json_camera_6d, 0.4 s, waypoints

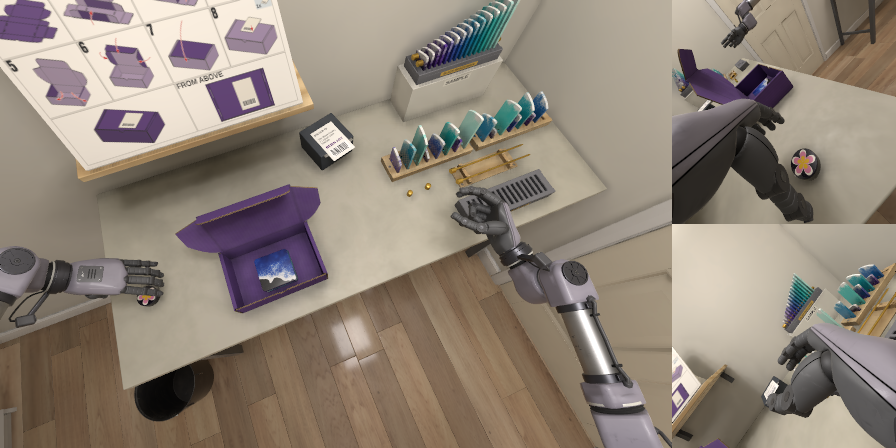R 274 -42 672, -93 -35 13, 38 -86 34, 44, tips 15 17 124, 23 76 126, 5 76 125, -11 40 66, -27 38 59. L -483 160 726, 1 36 93, -99 12 -4, 96, tips 15 18 120, 27 -111 122, 5 -112 123, -17 -111 119, -41 -106 101. Base. Head 0 69. Camera 1661, 0 -36 -93
{"right": {"position": [0.274, -0.042, 0.672], "rotation": [0.004, -0.365, -0.931, 0.377, -0.862, 0.339], "gripper": 0.044, "thumb": [0.015, 0.017, 0.124], "index": [0.023, 0.076, 0.126], "middle": [0.005, 0.076, 0.125], "ring": [-0.011, 0.040, 0.066], "little": [-0.027, 0.038, 0.059]}, "left": {"position": [-0.483, 0.160, 0.726], "rotation": [0.123, 0.924, -0.361, -0.992, 0.117, -0.038], "gripper": 0.096, "thumb": [0.015, 0.018, 0.120], "index": [0.027, -0.111, 0.122], "middle": [0.005, -0.112, 0.123], "ring": [-0.017, -0.111, 0.119], "little": [-0.041, -0.106, 0.101]}, "base": [0.000, 0.000, 0.000], "head": [-0.001, 1.201]}

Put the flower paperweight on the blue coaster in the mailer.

{"right": {"position": [0.274, -0.042, 0.672], "rotation": [0.004, -0.365, -0.931, 0.377, -0.862, 0.339], "gripper": 0.044, "thumb": [0.015, 0.017, 0.124], "index": [0.023, 0.077, 0.126], "middle": [0.005, 0.077, 0.126], "ring": [-0.011, 0.040, 0.066], "little": [-0.027, 0.038, 0.059]}, "left": {"position": [-0.483, 0.162, 0.732], "rotation": [0.122, 0.925, -0.359, -0.992, 0.114, -0.044], "gripper": 0.096, "thumb": [0.015, 0.015, 0.122], "index": [0.026, -0.106, 0.125], "middle": [0.005, -0.108, 0.125], "ring": [-0.017, -0.109, 0.121], "little": [-0.040, -0.100, 0.104]}, "base": [0.000, 0.000, 0.000], "head": [0.000, 1.201]}
